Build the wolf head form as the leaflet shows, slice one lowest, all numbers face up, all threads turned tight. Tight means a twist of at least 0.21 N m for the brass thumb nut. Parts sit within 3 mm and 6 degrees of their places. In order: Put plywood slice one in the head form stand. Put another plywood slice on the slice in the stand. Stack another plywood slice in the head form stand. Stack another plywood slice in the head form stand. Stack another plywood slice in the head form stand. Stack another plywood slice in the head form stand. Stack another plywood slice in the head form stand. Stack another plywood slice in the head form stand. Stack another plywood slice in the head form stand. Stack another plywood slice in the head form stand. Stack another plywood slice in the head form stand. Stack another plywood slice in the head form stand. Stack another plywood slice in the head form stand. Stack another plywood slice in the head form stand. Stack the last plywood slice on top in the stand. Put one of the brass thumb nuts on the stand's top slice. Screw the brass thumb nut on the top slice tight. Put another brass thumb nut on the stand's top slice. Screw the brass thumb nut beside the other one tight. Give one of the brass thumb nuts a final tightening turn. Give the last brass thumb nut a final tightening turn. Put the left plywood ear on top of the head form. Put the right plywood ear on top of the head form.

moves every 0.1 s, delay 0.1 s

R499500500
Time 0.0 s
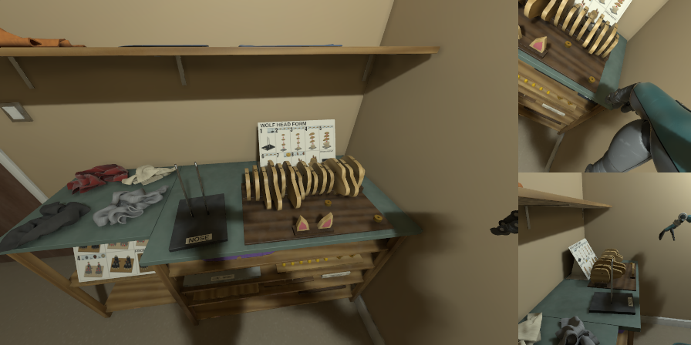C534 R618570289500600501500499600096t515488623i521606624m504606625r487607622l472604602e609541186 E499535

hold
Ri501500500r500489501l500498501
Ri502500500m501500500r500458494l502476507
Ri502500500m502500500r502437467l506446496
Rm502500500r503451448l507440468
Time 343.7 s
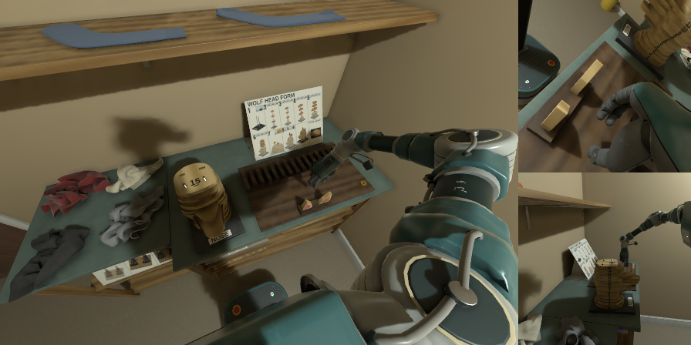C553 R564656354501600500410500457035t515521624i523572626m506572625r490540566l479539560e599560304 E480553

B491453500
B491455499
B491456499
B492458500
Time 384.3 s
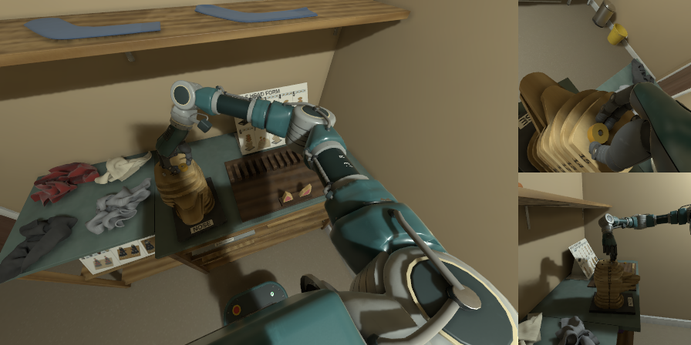C553 R436608341500600500423500436024t516525624i523565625m506564625r490540566l479539559e529565331 E480553

R501500499501543499500t500507499i500499500m500498499r500500499e531491503
R501500499501546500500t501518495i499495498m500493497r500500497l500501498
R500500499501544500500t502527491i499490496m499487494l501500497
R499500499500542500500t503526491i498488496m499485493r500500497l501500497e512482501
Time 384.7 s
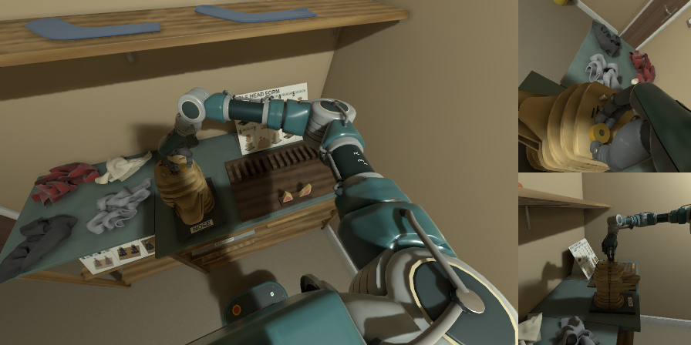C553 R436609341501600500401501488021t515528624i523564624m507564625r490540565l479539558e538562332 E480553

R499499499501540501500m499484493r500500497l501500497
R499499499501539500500i498489497m499485494r500500497e497489501
R499500499500542500500r500500497l500500498
R499500499500547500500m500486494r500500497l500500498e480495501
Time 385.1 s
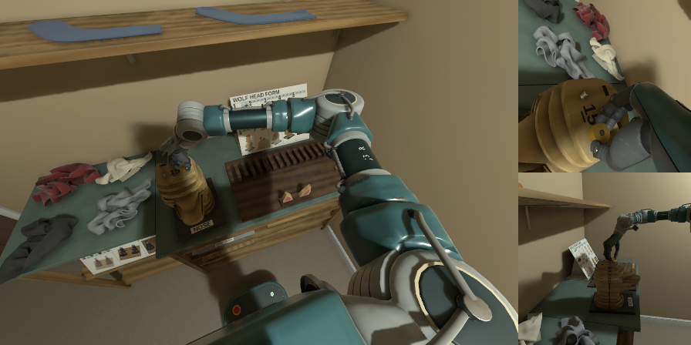C553 R436610341500600500408500538020t515529624i523563624m506563625r491540561l479539555e541557333 E480553

R499499499501550500500
R499499499501553499500t503523492m500487494r499501498l500501498
R499499499500554500500t502522493i499490497m500488495
R499499499500554500500t502520493i499492497m500489495e453505492
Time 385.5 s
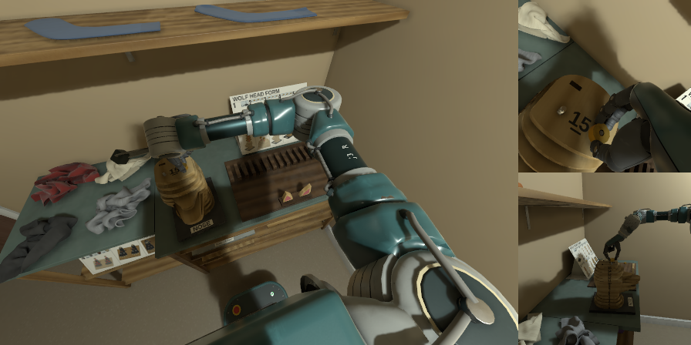C553 R436608341500600499465500594020t515528624i523563625m506563625r490540558l479540552e529556333 E480553

R499499498500554499500t501510498i499496499m500495498e451499489
R499500498500554499500t501500500i499500500m499500500r501499501l500499501
R499499498501527499500t501499500i500501500m499501500
R500499498500484499500t501499500i500502500m500501500
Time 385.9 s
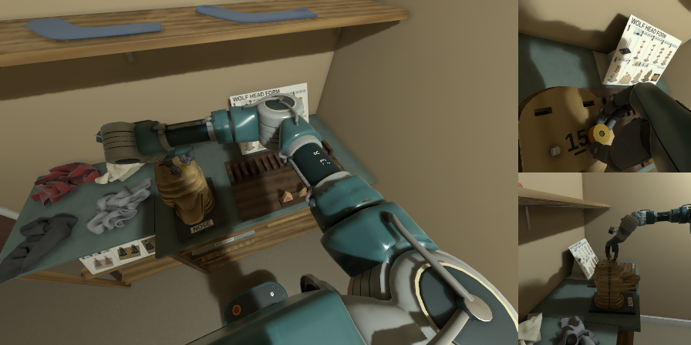C553 R436609341499600500539500592022t514527624i523564625m506565625r491540558l479540553e510558328 E480553

R501500499499456499500t501498500i500502500m500501500
R502500499499447500500t500497500i500503500m500502499
R501500498499445500500i500502500
R500500498499445500500
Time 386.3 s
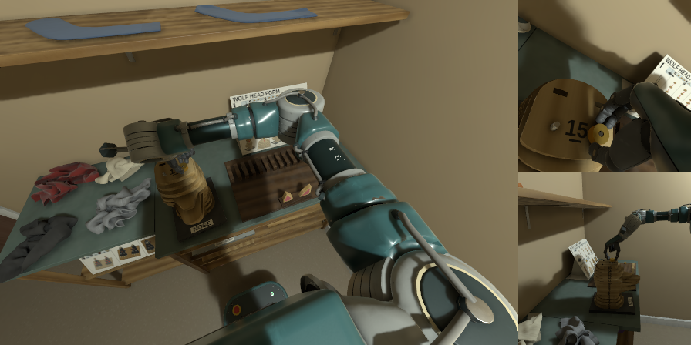C553 R436609341501600500479501598028t515524624i523567625m506567625r491539559l479539553e520556331 E480553

R499500498500447501500i500501500m500502500r499500503l500500502
R499501498499450501500t500501500l500501504
R499500498499453501500i500502500l500500504
R498499499499458501500r500500502l500500503
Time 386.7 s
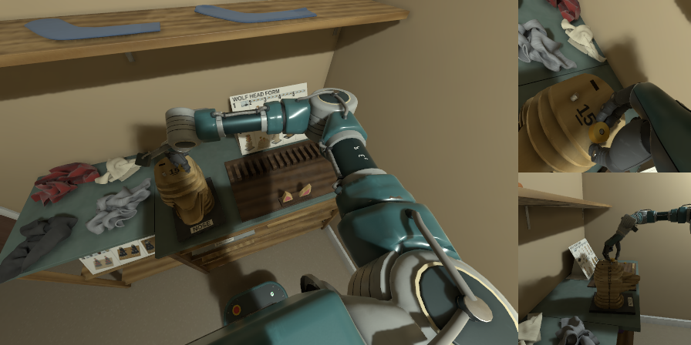C553 R436609341501600500417501556030t515524624i523568625m506569625r490539561l478540556e537557333 E480553

R498499499499461501500r500500502
R499500499499462501500r500500502l500500502e500476501
R499499499499463501500r500500502
R499497500500464501500i500500501l501500501e488515500
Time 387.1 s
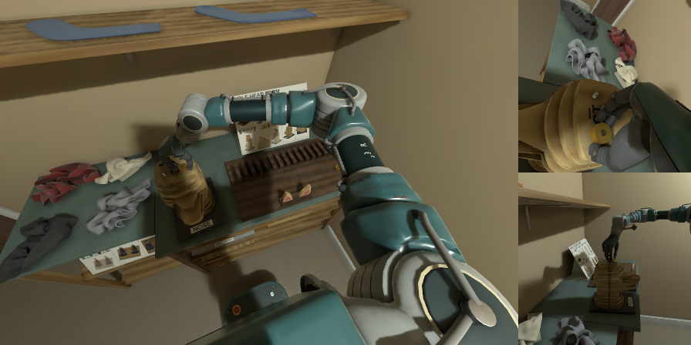C553 R436609341501600500400501502030t515524624i523569625m506569625r490539564l478539559e540554333 E480553

R499501498499459500500t500504501i500497501m501496501r500501502l501500501e480542497
R500500499500452500500t500504500
R499500498500459501500t500505500i500494500m500495500
R498499497500479501500t500506499i500496499m500497499
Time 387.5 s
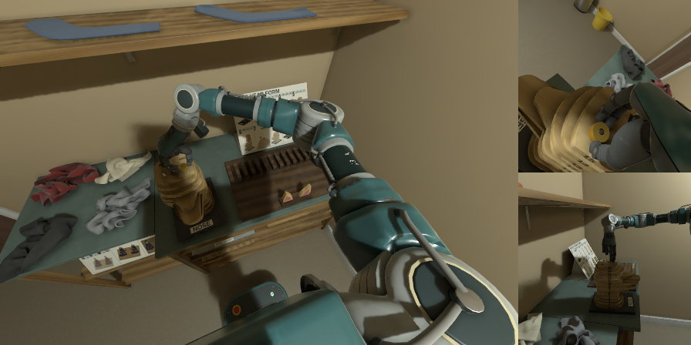C553 R436609341500600500418500443024t516527625i523567626m507566626r490540566l479539560e532563332 E480553

R500499498500494500500t501517495i499492498m499494497r500501498l500500498
Rt501527490i499489496m499490495r500500497
R499499498r500500497l501500497
R498499498501512499500t501525491i498488496m500489495r500500497
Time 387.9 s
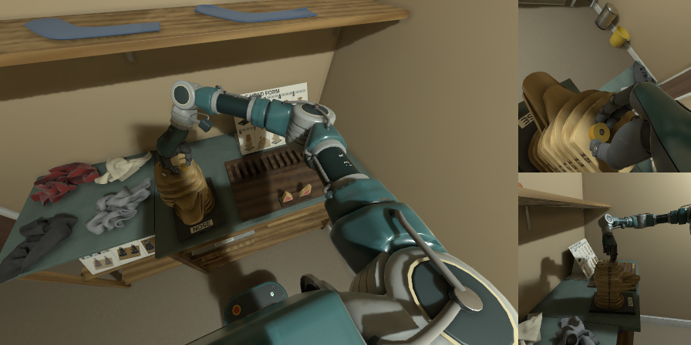C553 R436609341500600500425500434019t516530624i524564625m505564625r490540564l479539558e528564331 E480553

R499499498501532499500m500489496r500500497l501500497
R499499498501545500500t502524492i498489497r500500497
R499499499500545501500t502523492i499490497m500490496r500500497l500500498
R499499499500543501500t503521493i499491497m500491496r500500497l500500498
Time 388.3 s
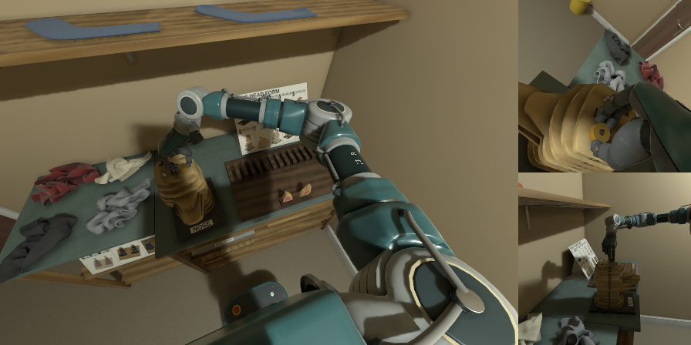C553 R436609341501600500403501476019t515529624i524564625m506564625r490540560l479539555e536562332 E480553

R499500499500542500500t503519494m500492497l500500498e511493500
R499500499500542500500t502518494i498492497r500501498l500501498
R499499499500543500500t502518495i498493498
R499499499501546500500l500501499
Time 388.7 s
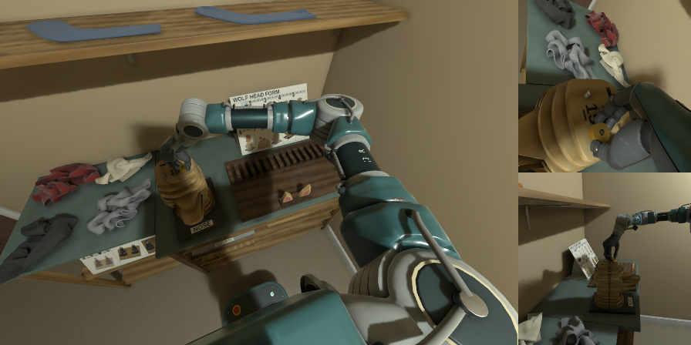C553 R436609341500600500404500529020t515529624i524564625m506564625r491540558l479540553e541560332 E480553

R499499499501549500500t503520494i499491498r499501499l500501499
R499499499500552499500e464502499
R499499499500554499500
R499499499501554499500t503518494i498492497r500502499e453502494
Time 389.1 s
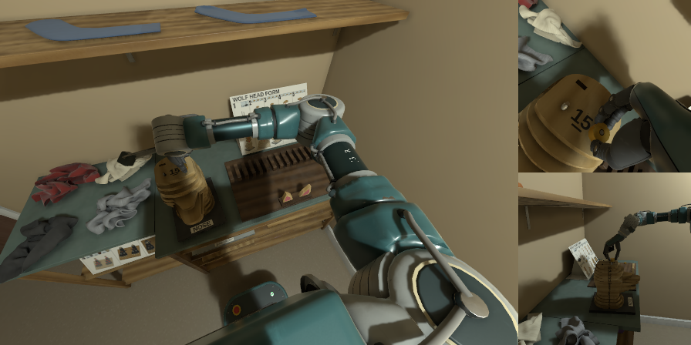C553 R436609341500600499454501589020t515529624i524563625m506564625r490541556l478541551e532559333 E480553

R499499499501554499500t503516495i498493498m500493498e452500491
R499499499500555499500i498494498m500494498e451486489
R500499499500552499500t503512497i499496499m500495498e455472488
R500499499500534499500t501504499i500498499m500498499e468475491
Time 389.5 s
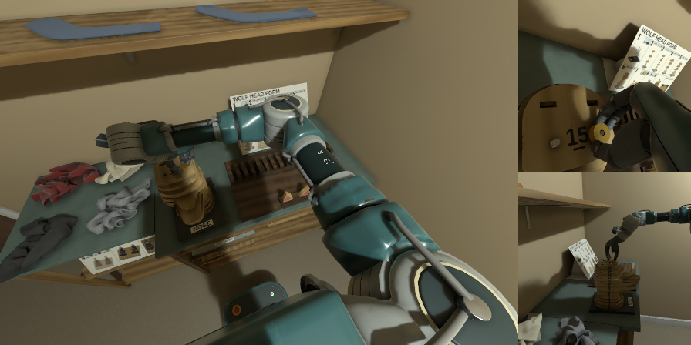C553 R436609341499600500531501595020t514529624i523563625m506564625r490543556l478541551e513558329 E480553

R500499499500512499500t501499500i501500500m500500499r500499500e487484496
R501499499499483499500t502499500i500501500m500501500e509483503
R501499499499459499500t502498500i500502500m500501500
R501499499499448499500t501498500i500503500m500502500
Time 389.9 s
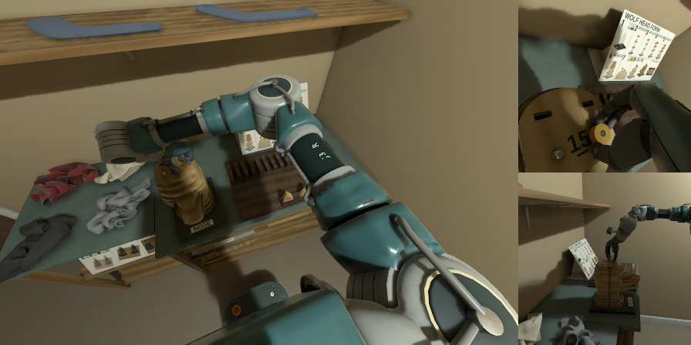C553 R436607341500600500532500595024t514527624i524564625m506566625r490542556l478541551e508547328 E480553

R501499499500446500500t500497500i500504500m500503500
R501500499500446500500i500503500m500502500
R500500498499446500500r500500502l500499501e545500506
R499500498499448501500r500497503l500499503
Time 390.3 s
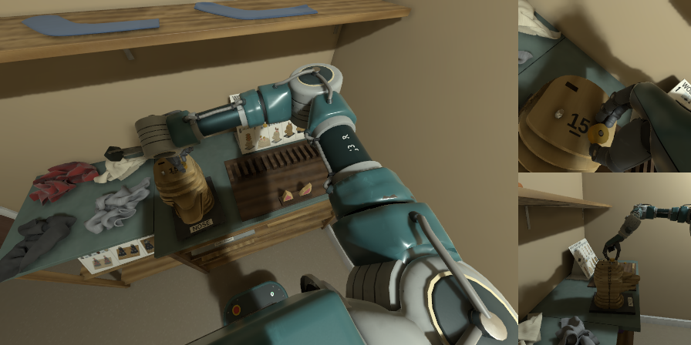C553 R436607341501600500455501589030t515524624i524568625m506569625r490542556l478541551e526545332 E480553

R499500498499451501500r500499506
R500501499500455501500t500501500m500501500r500499504l501499506
R499500500500460501500r500500503
R499500499499462501500r500500502
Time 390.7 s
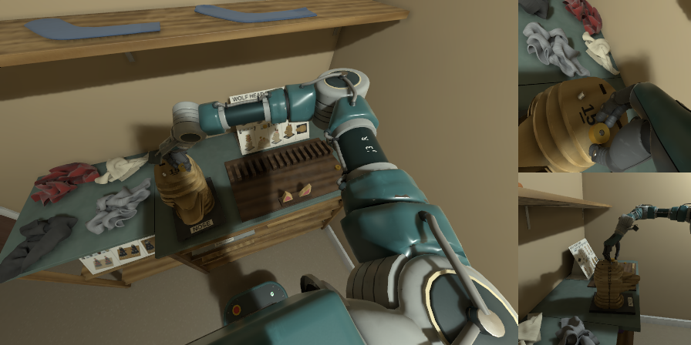C553 R436608341501600500411501546030t515524624i524569625m506569625r490540561l478540555e539548333 E480553

R499499499499463500500r500500502l500500502
R499499499499463501500r500500502
R499499499500462501500t500502500i500499500m500498500r500500503e487534499
R499500499500456500500t500505500i500496500m500495500e476542496
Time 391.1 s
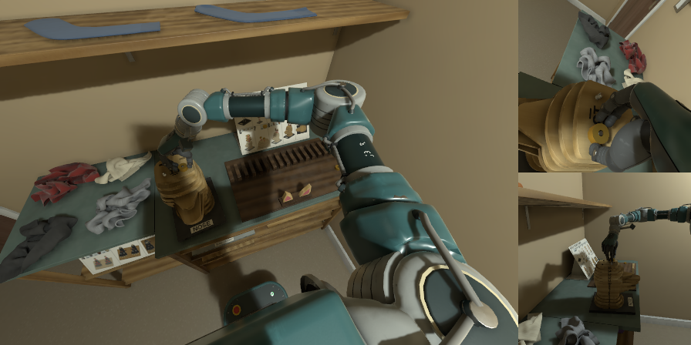C553 R436608341500600500401500486030t515525624i524569625m506570625r490540564l479539559e540553333 E480553

R500501498500452500500t500505500
R499500498500465500500t500502500i500496500m500495500
R499499498500483500500t500499500i500495500m500495500
Rm500495500
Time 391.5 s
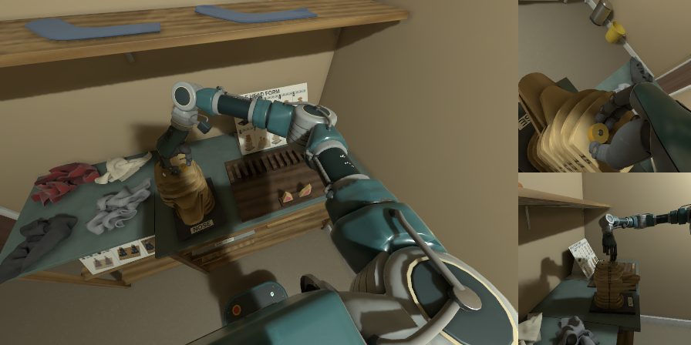C553 R436609341500600500423500436023t516526625i524565625m506564625r490540566l479539559e529565331 E480553

Rt500507498i499499499m500499499
Rt501518495i499496498m500495497r500500498l500500498
Rt501524493i498492497m500492496r500500497
Rt501521493m500491496l501500497
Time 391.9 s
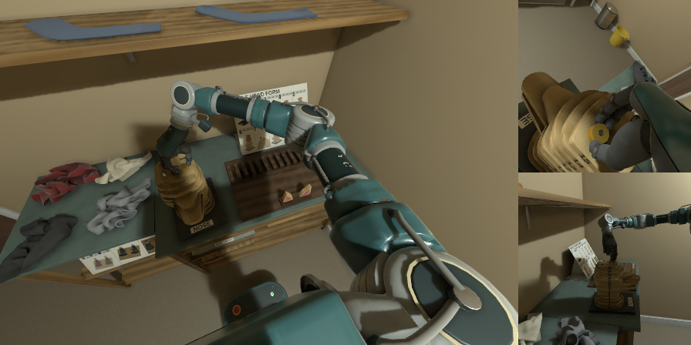C553 R436609341500600500424500434020t516528624i524564625m506563625r490540565l478539558e528565331 E480553

Rt501520494i499490497m500490496r500500497
Rt501521494i499490497r500500497l501501498
Rt501521493r500500497l500501498
Rt501522493r500500497l500500498
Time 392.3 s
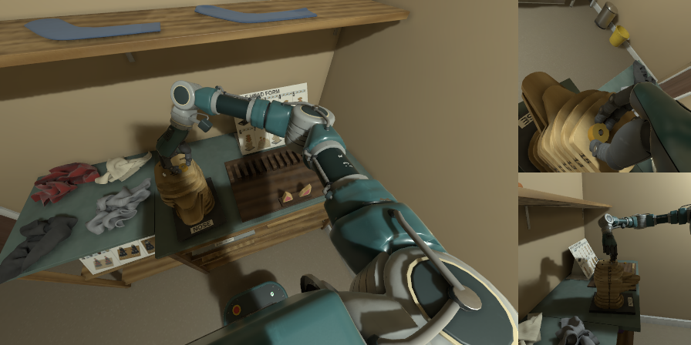C553 R436609341500600500424500435020t516529624i524563625m506563625r490540562l479540556e528565331 E480553

R500499498i498490497m500489495r500500497l500500498
Rt501523492l500501498
Rt501524492i498489497m499488495r500501498l500501498
R500499498500505500500t502528490i498487496m499487494l500501498
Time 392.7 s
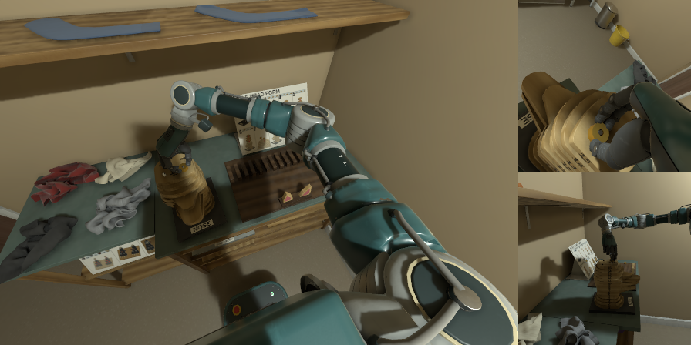C553 R436609341500600500424500435020t516529624i524564625m506563625r491540558l479541553e528565331 E480553

R500499498500517500500
R499499498501526500500r499501499l500501499
R499499498501529500500
R499499499500530500500e518490502
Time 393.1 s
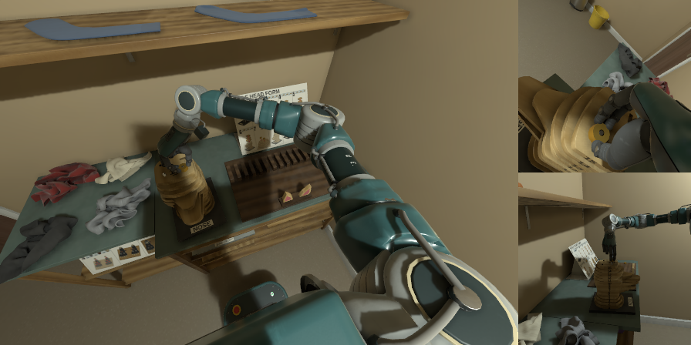C553 R436609341500600500410500457019t513529624i525562625m506563625r490541557l478542551e533565332 E480553

R499499499500530500500t507527490m499486494r500502499
R499499499500530500500
R499499499500530500500
R499499499500527500500
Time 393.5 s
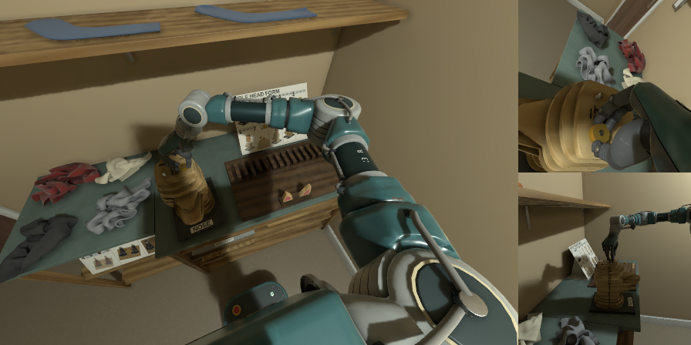C553 R436609341500600500400500494019t513529624i525562625m505563625r490543556l478542551e540560333 E480553

R499499499500519500500
R499499499500513500500
R499499499500511500500t508528490
R499499499501510500500
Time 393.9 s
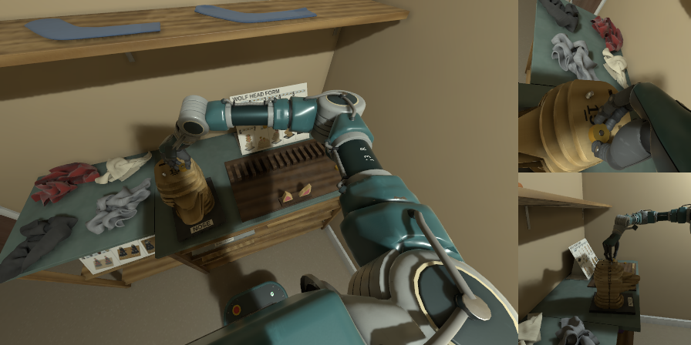C553 R436609341500600500403500523019t513529624i525562625m505563625r490543556l478542551e542558333 E480553

R499499499501510500500
R499499499500510500500
R499499499500510499500
R499499499500510499500
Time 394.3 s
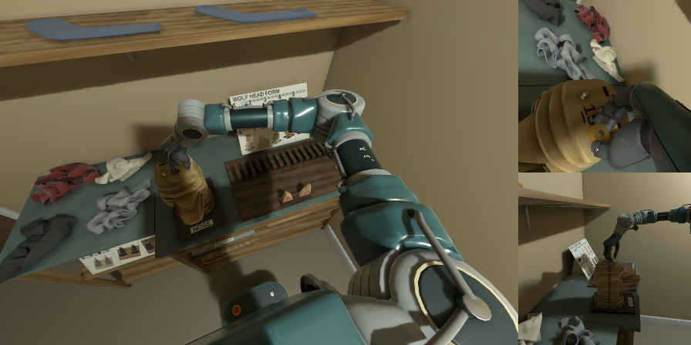C553 R436609341500600500408500539019t513529624i525562625m505563625r490543556l478542551e541558333 E480553

R500499499500510500500t509528489
R500499499500511500500
R500499499500511500500e495498500
R499499499501510500500i497487495
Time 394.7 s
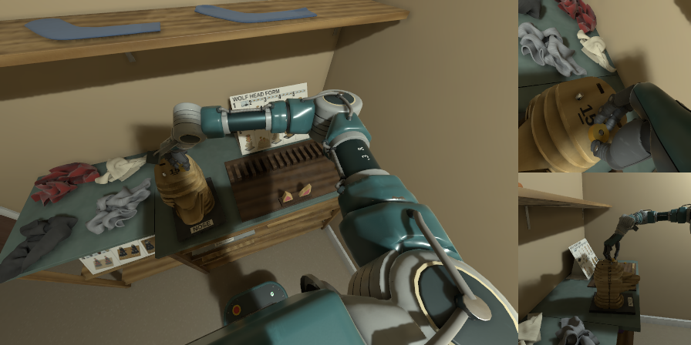C553 R436609341500600499415500552019t514529624i525562625m505563625r490543556l478542551e540558333 E480553

R499499499501510500500
R499499499500510500500
R499499499500510499500
R499499499500511499500
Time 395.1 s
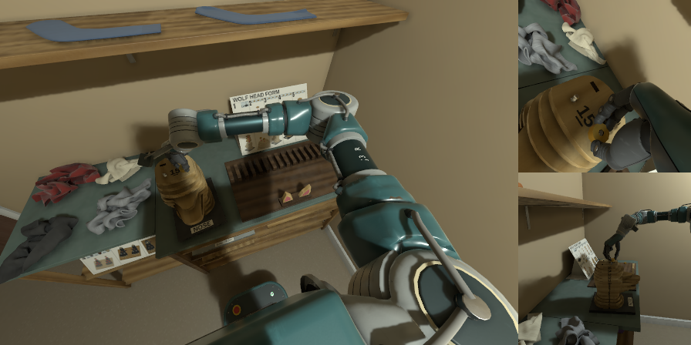C553 R436609341500600500423500564019t514529624i525562625m505563625r490543556l478542551e538558333 E480553

R499499499500511500500
R500499499500514500500e490498500
R500499499500521500500
R499500499500498500500
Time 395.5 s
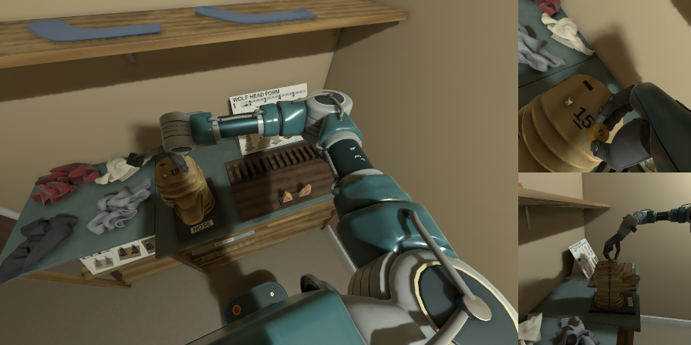C553 R436609341500600499436500577019t514529624i525562625m505563625r490543556l478542551e535558333 E480553

hold
hold
hold
hold
